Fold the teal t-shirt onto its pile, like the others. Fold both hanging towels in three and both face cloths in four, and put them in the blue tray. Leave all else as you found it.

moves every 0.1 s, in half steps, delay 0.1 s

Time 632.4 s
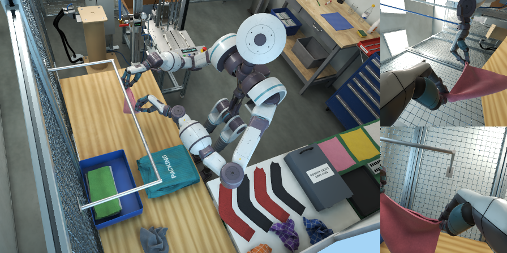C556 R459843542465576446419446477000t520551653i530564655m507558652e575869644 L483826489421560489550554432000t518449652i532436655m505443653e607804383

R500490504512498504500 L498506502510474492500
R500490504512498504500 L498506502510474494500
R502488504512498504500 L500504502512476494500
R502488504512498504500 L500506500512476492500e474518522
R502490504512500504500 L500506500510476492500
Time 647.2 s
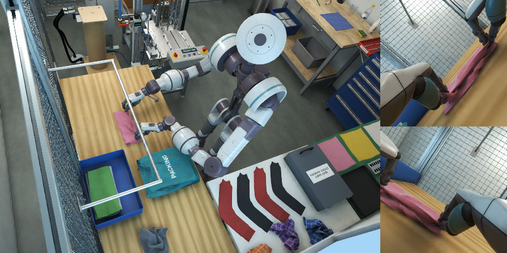C556 R458909544453584471429445456000t519550653i531560654m506558653e593876639 L483907488451581468585553504000t519448652i532435656m505442653e602852416

R498490502502500496500 L496488500500500498500
R496476500504500494500 L494474498500500494500
R490458496506500492500 L488458496502498490500e480476490
R486450494508500488500 L484452494502496488500e472470490
R480446492508500488500 L476446494502496486500e466468494
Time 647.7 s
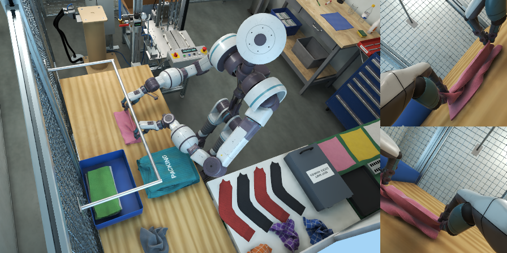C556 R457903544457587474426450454000t519550653i531560654m506558653e590875640 L482901488455584468587548505000t519448652i532435656m505442653e600850415

R474448492508500488500 L470448492502496486500e466468496
R470452490508500486500 L466448490502496486500e464466498
R466452488508500486500 L464452486502496484500e464464500
R462456484508500486500 L460454486502496484500e464464504
R460460484508500486500 L456460483504496486500e462466506
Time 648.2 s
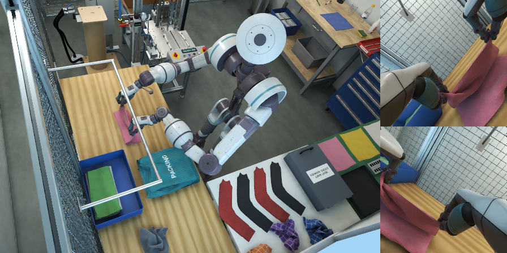C556 R450890541468593480421462451000t519550653i531560654m506558653e573871641 L474888485468589469593536509000t519448652i532435656m505442653e591841414

R456464483508500486500 L454466481504494486500e462468508
R452472483508500486500 L450470479504494486500e462468512
R448478479508500488500 L446480481502496486500
R446488479508500490500 L444490477502496488500
R446502479506500490500 L446504477502498490500
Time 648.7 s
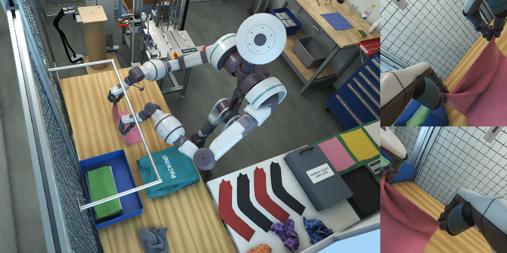C556 R438883537479597488417476449000t519550653i531561654m506558653e552865634 L462881480481594470596524514000t519448652i532435656m505442653e581832417

R446506479504500492500 L446506475502498492500e472482518
R446508479504500494500 L446510477502498492500e470482522
R448512479504500494500 L446512477502498492500e472484526
R448514479504500494500 L448516479500498494500e472488528
R450516479504500494500 L448518477500498494500
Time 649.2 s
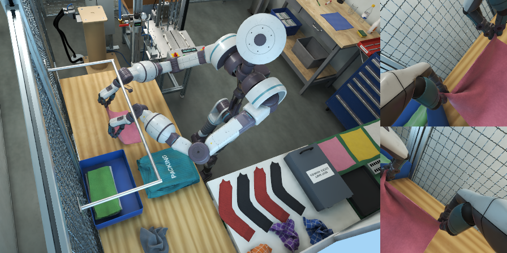C556 R424886531487599492416484448000t519551653i531561654m506558653e538862623 L448884475490596472598515516000t519448652i532435656m505442653e573828424

R452522481504500494500 L450524477
R452524483 L450524477502498496500
R456528483502500498500 L454530479
R460532484502500498500 L458532481500500498500
R468528488502500498500 L468530484498500498500
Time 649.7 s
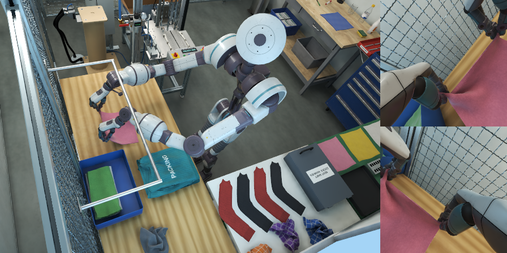C556 R412892526492600495415490448000t519551653i531561654m506559653e529859612 L435890470496596473598509518000t519448652i532435656m505442653e565826433

R478522492 L476522490
R488512496502500500500 L488512494500500500500
L498506496
hold
hold
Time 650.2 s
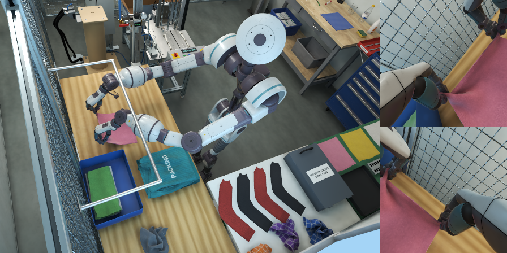C556 R408896525493600496415492448000t519551653i531561654m506559653e525858606 L431894468497596473598508518000t519448652i532435656m505442653e562826439

hold
hold
R506498504496500506500 L508500502498500506500
R514496506494500510500 L516498504498502512500e520506472
R526496512490500516500 L528498508496506518500
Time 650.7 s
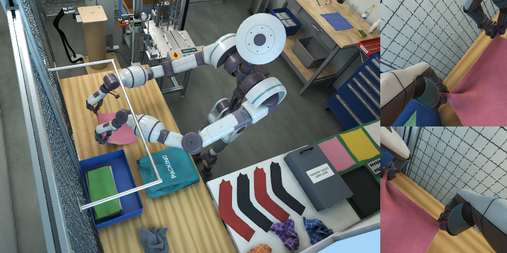C556 R409896525490599494415489448000t519551653i531561654m506559653e526859607 L431894468494596472598511518000t519448652i532435656m505442653e563827438

R532490512486500522500 L534492510494506522500
R540498516486500522500 L544500515494506524500
R542498519486500522500 L544500515496506524500
R542496519486500524500 L546498515496508524500
R544498519486498522500 L548498517494508524500e548530465
